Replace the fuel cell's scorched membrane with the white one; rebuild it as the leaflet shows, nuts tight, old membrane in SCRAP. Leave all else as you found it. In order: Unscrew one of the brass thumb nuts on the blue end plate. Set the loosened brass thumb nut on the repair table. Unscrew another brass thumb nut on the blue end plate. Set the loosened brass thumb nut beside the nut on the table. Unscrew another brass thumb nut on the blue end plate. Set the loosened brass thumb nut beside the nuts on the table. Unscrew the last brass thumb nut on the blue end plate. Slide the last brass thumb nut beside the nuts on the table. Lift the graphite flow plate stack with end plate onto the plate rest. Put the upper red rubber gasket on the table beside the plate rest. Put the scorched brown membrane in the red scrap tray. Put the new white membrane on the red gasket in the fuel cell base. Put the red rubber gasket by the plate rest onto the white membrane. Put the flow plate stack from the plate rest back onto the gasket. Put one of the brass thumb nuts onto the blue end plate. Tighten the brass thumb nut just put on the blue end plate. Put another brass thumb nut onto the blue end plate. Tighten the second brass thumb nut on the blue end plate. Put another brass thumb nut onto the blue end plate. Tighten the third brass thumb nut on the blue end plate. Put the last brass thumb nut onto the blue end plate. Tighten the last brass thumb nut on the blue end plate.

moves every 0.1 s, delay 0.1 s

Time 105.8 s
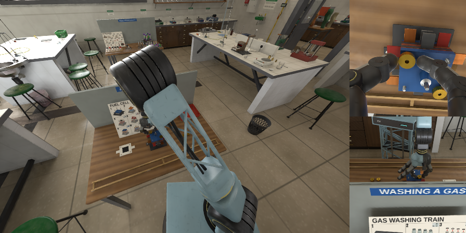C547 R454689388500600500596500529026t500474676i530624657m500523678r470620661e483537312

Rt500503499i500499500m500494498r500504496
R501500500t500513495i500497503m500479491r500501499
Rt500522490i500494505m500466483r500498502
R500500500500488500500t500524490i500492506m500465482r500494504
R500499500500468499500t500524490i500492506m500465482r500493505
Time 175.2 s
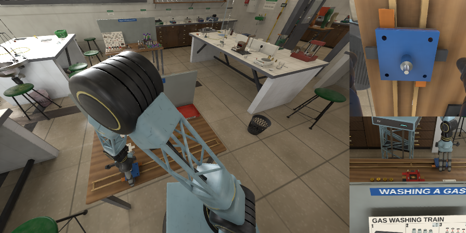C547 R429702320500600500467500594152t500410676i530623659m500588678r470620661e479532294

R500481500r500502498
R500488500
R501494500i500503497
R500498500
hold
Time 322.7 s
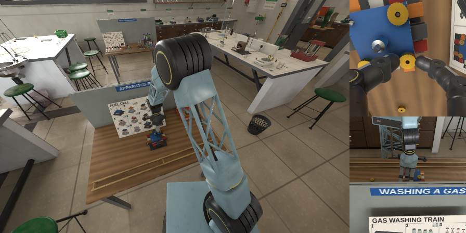C547 R469689393500600500488500599022t500476675i530611667m500521677r470611667e506532327

R500500500500453500500t500497500m500501500
R500500500500448500500t500497500
R500500499500448500500t500497500
R500500500500449500500t500499500
R500500500500449500500i500504497m500502500r500503498
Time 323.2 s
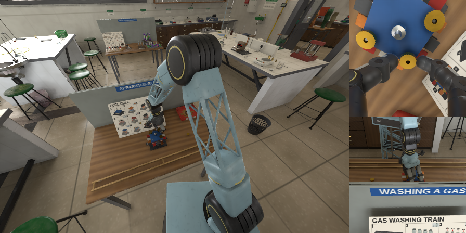C547 R469689393501600500421501561026t500473675i530612667m500523678r470612667e515532333

R500500500500449500500t500501500
R500500499500449500500t500500501i500513490m500499501r500512490
R500500500500449500500t500503501m500496501
R500500500500453500500t500503501
R500500500499470500500t500504500m500496500r500504497
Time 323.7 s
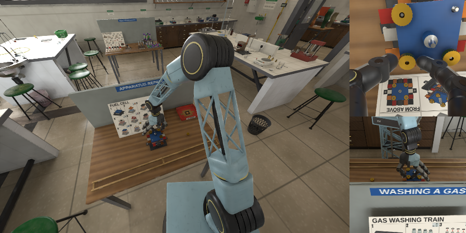C547 R469690393501600500405501470026t500473676i530622659m500523678r470621660e525534340

Rt500505498i500499500m500491497r500501500
Rt500515494i500496504m500477490r500497503
Rt500522490i500493506m500466482r500493506
R500499500500504501500t500519492i500492506m500471486r500493506
R500499501501521501500t500520492i500492506m500471486r500492506
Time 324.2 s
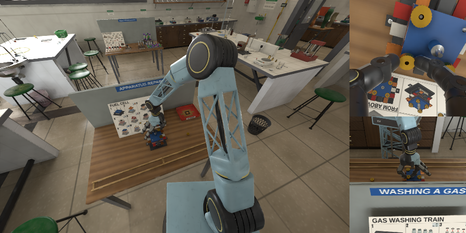C547 R469690393501600499416500446019t500476675i530621660m500519677r470622659e529535342

R500499501501541500500t500522491i500492506m500467484r500492506
R500499501500551500500t500522491i500492505r500492506
R500499501500552500500i500492505r500492505
R500498501500552500500i500492505r500492505
R501499500500552500500i500492505r500492505
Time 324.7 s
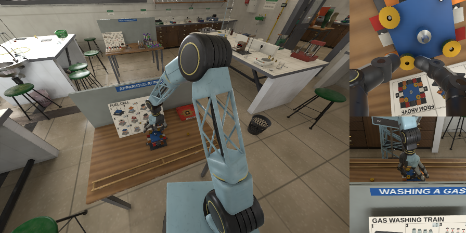C547 R469690393500600500401500512019t500477675i530608669m500519677r470611668e521533337

R501499500500551500500t500521492i500492505m500468485r500492505
R501498500500551500500t500520493i500493504m500469486r500492504
R501499500500552499500t500509497i500499500m500484494r500499501
R502499500500552499500t500499500i500505497m500499500r500505497
R501499500500539500500m500500499
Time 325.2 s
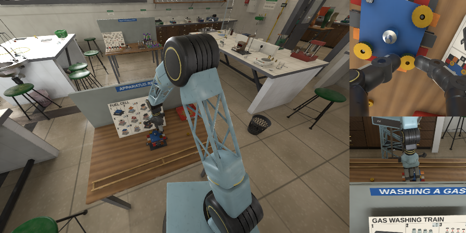C547 R469690393500600500454500589019t500477675i530599675m500520678r470600674e510532330

R501499500500518500500m500500499
R501499500500492500500t500499499
R501500499500468500500m500500499
R501500499500453500500t500497500m500501500
R500500500500448500500t500498500m500502500
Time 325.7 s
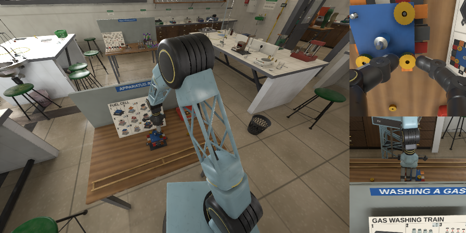C547 R470689393500600500467500594024t500475675i530604672m500522678r470606671e509532329

R499500500500448500500t500499500e517502511
R500500500500449500500t500501500
R500500499500449500500t500500501i500507495m500502500r500507496
R501500500500449500500i500514491r500513491
R500500500500449500500i500519486m500499501r500517487
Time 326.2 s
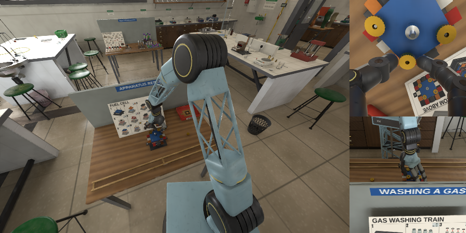C547 R469689393500600500404500527027t500474675i530606671m500524678r470607670e519533335

R500500500500449500500t500504500m500496500
R500500500500452500500t500505500
R500500500500471500500t500501500m500498500
R500500500500494500500t500508497i500498502m500486495r500498502
R500500499500521500500t500518493i500493506m500472488r500493506
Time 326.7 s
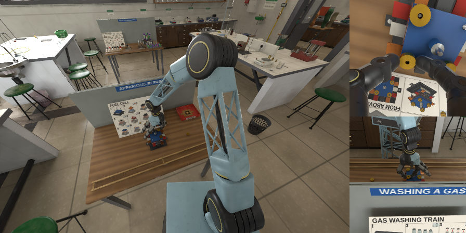C547 R469689393500600500415500447023t500476676i530624657m500522678r470624658e528535341

R500500500500542500500t500524489m500465482
R500499500500551500500t500523490i500492506m500467483r500492506
R500499500500552500500t500522491i500492506m500468485r500492506
R500499500500551500500i500492506m500469485r500492506
R501499500500551500500t500521492i500492505r500492505
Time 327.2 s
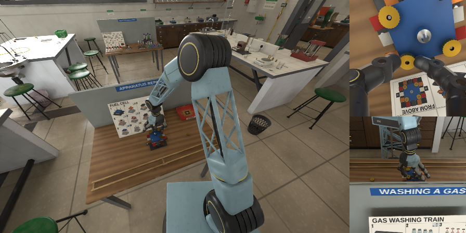C547 R469690393500600500401500513017t500478675i530615665m500519677r470615665e521533337

R501499500500551500500t500520492i500492505m500470486r500492505
R501499500500551500500t500519493i500492505m500471487r500493504
R501499500500551500500t500509497i500499501m500485495r500499501
R501499500500551500500t500499500i500505497m500499500r500505497
R501499500500540500500m500500499
